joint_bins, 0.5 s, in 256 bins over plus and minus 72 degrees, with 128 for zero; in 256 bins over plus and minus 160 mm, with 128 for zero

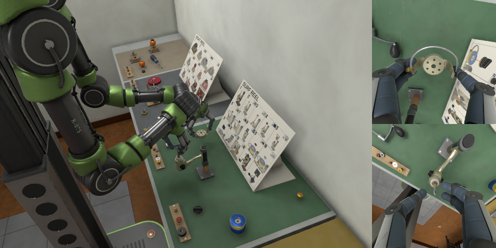R joints -28 -4 104 40 -105 87, 357 -3 972, 0 0 -100, 64 -77 0, 28, tips 0 -23 146, 12 22 147, -12 22 147. L joints -7 -1 83 -8 -42 -168, 518 176 865, 0 0 -100, 100 2 0, 69, tips 0 44 145, 12 -42 147, -12 -42 147. Torso joints 811. Base. Camera 217 -796 1725, 18 76 -62, 94 -31 -10

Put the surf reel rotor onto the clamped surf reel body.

128 128 133 129 124 131 57 128 128 128 128 128 128 128 128 128 128 128 128 128 128 128 110 128 128 128 128 128 128 128 128 128 128 128 128 128
